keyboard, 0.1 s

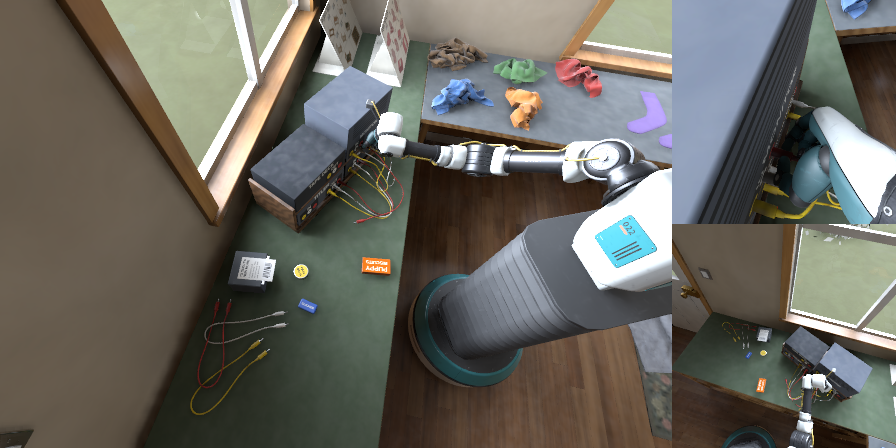R 138 910 841, -58 82 0, 57 40 71, 0, tips 16 36 106, 19 57 108, 7 45 63, -10 43 56, -22 41 51. Base. Camera 1054, 3 88 48, 100 -3 0

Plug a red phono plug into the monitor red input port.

> thumb -1 -5 4 index -2 4 5
